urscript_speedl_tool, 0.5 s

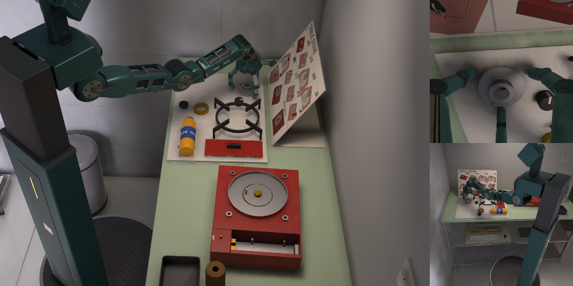R 136 1344 1689, 0 100 0, -58 0 -82, 100, tips 0 -58 153, 50 29 153, -50 29 153. Base. Camera 1370, 0 70 71, 100 -1 0

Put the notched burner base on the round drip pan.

speedl(in_tool([-0.001, 0.000, 0.003, 0.00, 0.00, -0.02]), a=5)
rq_move(89)
set_thumb([0.000, 0.005, 0.000])
set_index([-0.005, -0.002, 0.000])
set_middle([0.005, -0.002, 0.000])
set_base([0.000, 0.000, 0.000])
